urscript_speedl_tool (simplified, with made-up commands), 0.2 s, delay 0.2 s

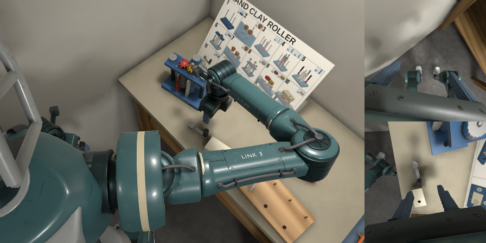R 119 852 457, 0 100 0, 59 0 81, 55. L -349 959 378, 2 99 17, 99 1 -13, 110. Base. Camera 981, 3 89 45, 100 -3 0

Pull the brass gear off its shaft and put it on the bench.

right: speedl(in_tool([0.170, 0.104, -0.119, -0.01, -0.02, 0.00]), a=5)
right: rq_move(143)
left: speedl(in_tool([0.000, 0.000, 0.000, 0.00, 0.00, 0.00]), a=5)
left: rq_move(0)
set_base([0.000, 0.000, 0.00])
